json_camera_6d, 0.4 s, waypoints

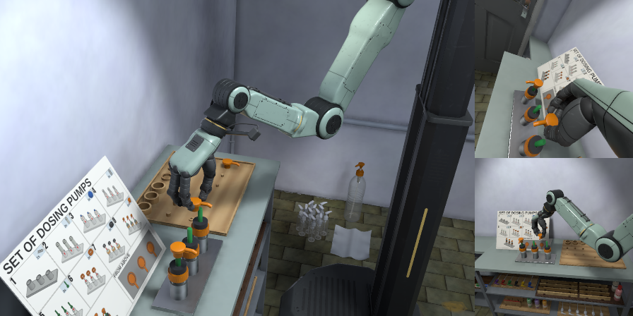R -102 98 1199, -4 86 51, -75 31 -58, 26, tips 19 33 149, 31 77 150, 8 79 150, -14 52 68. Camera 883, 4 -87 -50
{"arm": {"position": [-0.102, 0.098, 1.199], "rotation": [0.660, 0.403, -0.634, -0.750, 0.312, -0.583], "gripper": 0.026, "thumb": [0.019, 0.033, 0.149], "index": [0.031, 0.077, 0.150], "middle": [0.008, 0.079, 0.150], "ring": [-0.014, 0.052, 0.068]}}

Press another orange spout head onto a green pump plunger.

{"arm": {"position": [-0.111, 0.131, 1.160], "rotation": [0.667, 0.394, -0.633, -0.744, 0.307, -0.593], "gripper": 0.011, "thumb": [0.021, 0.047, 0.146], "index": [0.030, 0.068, 0.147], "middle": [0.007, 0.072, 0.148], "ring": [-0.014, 0.052, 0.068]}}
